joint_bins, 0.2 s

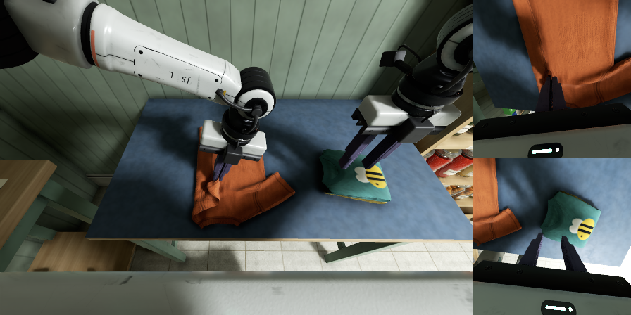R joints 107 65 -100 122 -82 91 57, 377 -275 132, 0 0 -100, -1 -100 0, 44. L joints 107 4 -115 97 -76 82 86, 387 48 59, 0 29 -96, -1 -96 -29, 3. Torso joints 321. Base. Head 0 54. Camera 143 0 480, 58 0 -81, 0 -100 0

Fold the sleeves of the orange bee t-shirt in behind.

128 128 128 128 128 128 128 88 128 127 128 127 128 128 128 0 128 128 128 128 128 128
